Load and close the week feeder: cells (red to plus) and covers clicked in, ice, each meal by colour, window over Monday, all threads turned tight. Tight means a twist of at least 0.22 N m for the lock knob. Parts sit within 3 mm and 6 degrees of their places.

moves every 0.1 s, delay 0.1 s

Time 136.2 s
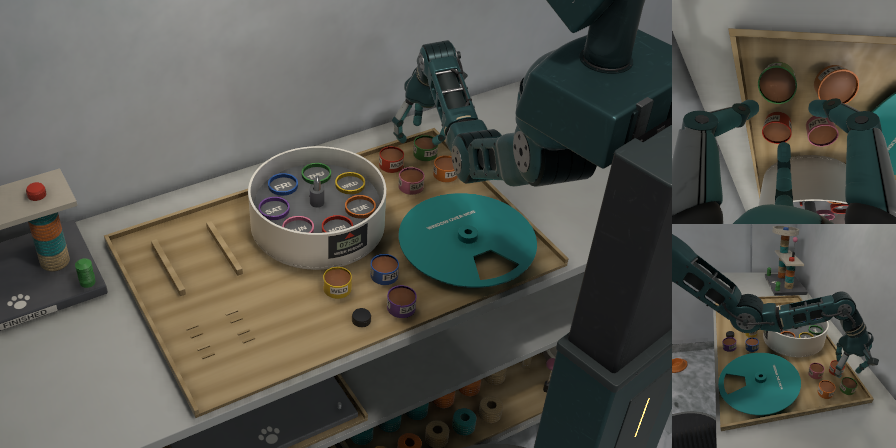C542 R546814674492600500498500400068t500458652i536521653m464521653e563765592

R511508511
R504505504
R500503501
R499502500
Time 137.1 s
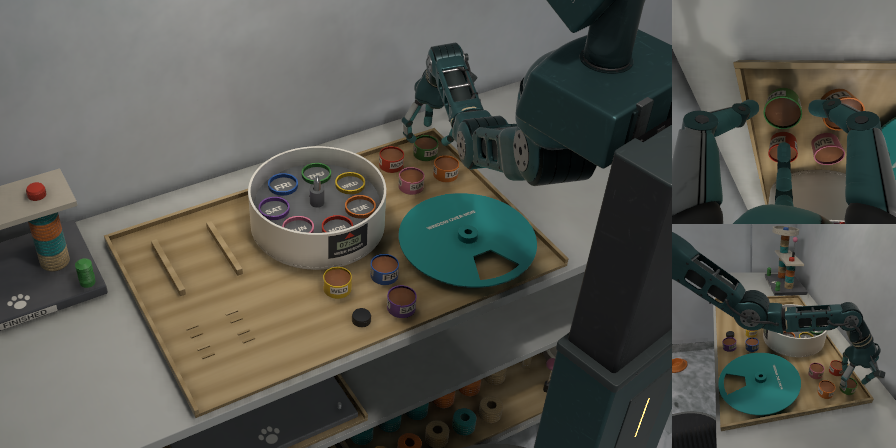C542 R549817677493600500496500400068t500458652i536521653m464521653e564762594

R498517500t500505500
R499514501501500500500t500505500i495497500m505497500
R500510501t500505500i495497500m505497500
R500505500t500505500i495497500m505497500
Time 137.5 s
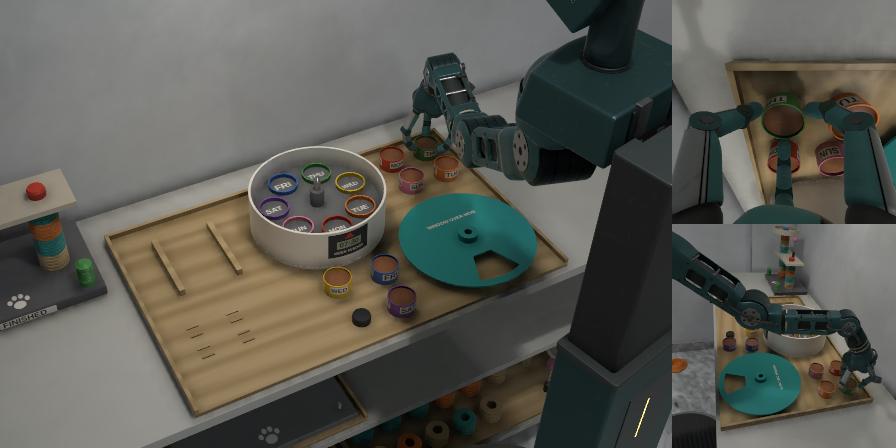C542 R548824677493600500496500400055t500464652i530518653m469518653e563762595

Rt500501500i499499500m501499500
Rt500504499i494497498m506497498
Rt500509497i489494496m511493496
Rt500512496i485492494m515491494
R500501500
Rm514492495
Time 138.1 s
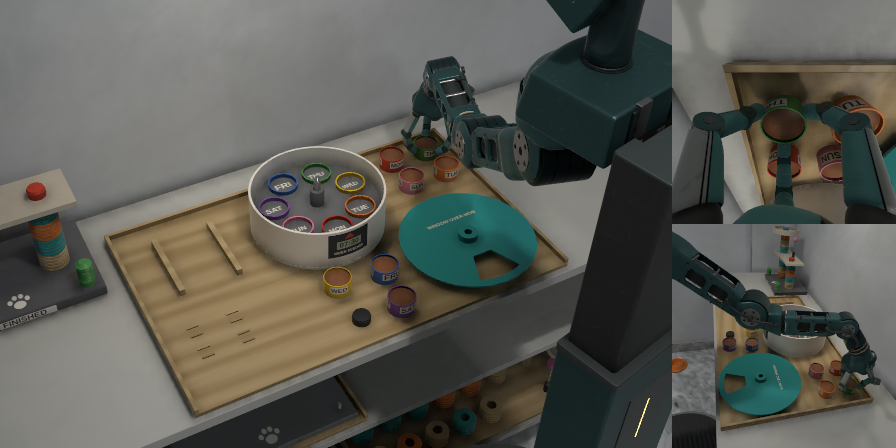C542 R548825677493600501496500400050t500466652i528516652m471517652e563762595

hold
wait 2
R500493500
R499484499
R492474495500503500500
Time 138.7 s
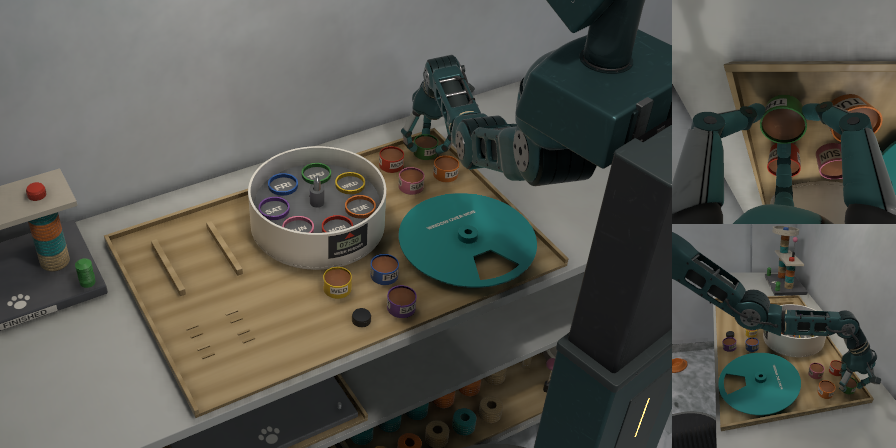C542 R548822677493600501496500400050t500466652i528516652m471516652e563762594

R483468489500507500500
R471468482500512500500
R461472476499515499500
R456475473499517499500
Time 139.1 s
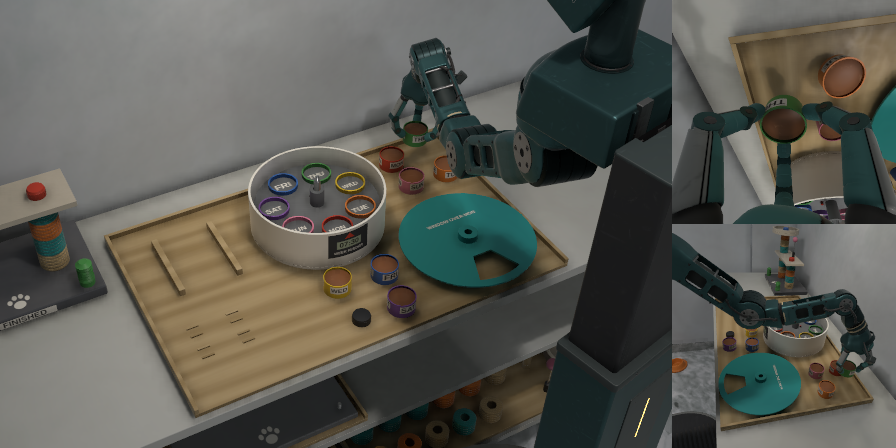C542 R539810671493600502483501402050t500466652i528516652m471516652e559765591

R455476473500518500500
R455478473500518500500
R455480473499518500500
R454483472499518500500
